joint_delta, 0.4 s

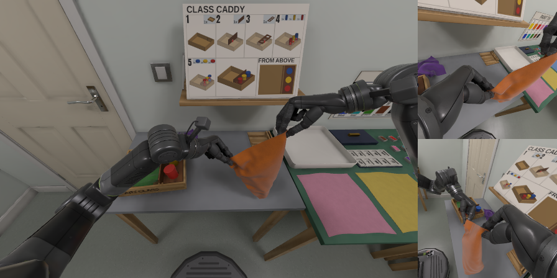R joints 53 58 -18 114 108 -82 7, 386 -201 352, -15 41 -90, 67 71 21, 0, tips 14 38 125, 24 47 125, 7 50 126, -10 43 56, -22 42 50. L joints 49 24 -48 125 50 -76 83, 383 -68 237, -23 -71 -66, -97 19 14, 0, tips 16 -39 126, 25 -49 125, 7 -49 127, -10 -43 56, -22 -42 51. Torso joints 297. Base. Head 0 42. Camera 94 -2 612, 72 0 -70, 0 -100 0

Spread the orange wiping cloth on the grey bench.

R479548499537515502637500t502514495i498495498m499494497r500500500l500500500 L534517527527592442506500t500485495i498506498m499508496r500500500l501501501
